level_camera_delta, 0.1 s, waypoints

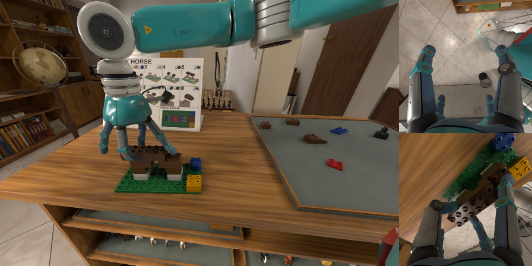R -139 182 264, -1 100 0, -3 0 -100, 25, tips 0 -20 122, 81 0 120, 0 18 122, -75 0 122. L -398 -214 -93, 1 100 0, 82 0 58, 126, tips 0 73 123, 73 0 123, 0 -73 123, -73 0 123. Base. Head -35 28. Camera 1093, 0 46 89, 100 0 0

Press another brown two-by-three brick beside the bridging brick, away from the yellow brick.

R500501500500500501485t500523487i503500497m500469479r499500500 L500500499500500501500 B500500500 E505500
